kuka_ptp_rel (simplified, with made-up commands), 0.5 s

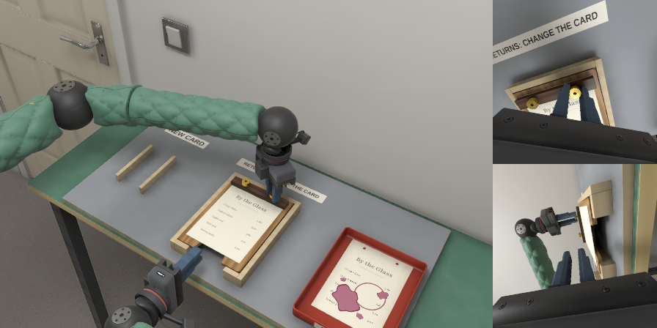R joints 90 48 -112 141 -19 -75 13, 657 -69 93, 94 34 -4, -4 -1 -100, 13. L joints 90 18 -84 75 88 -95 -135, 913 -17 78, 0 0 -100, -20 -98 0, 18. Torso joints 575. Base. Camera 331 -680 1026, 43 57 -69, 80 -60 0

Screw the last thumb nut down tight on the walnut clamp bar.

L: PTP_REL {A1 -0.12, A2 -0.09, A3 0.23, A4 -0.12, A5 -0.23, A6 -0.16, A7 -16.91}
L: GRIP(33.5)
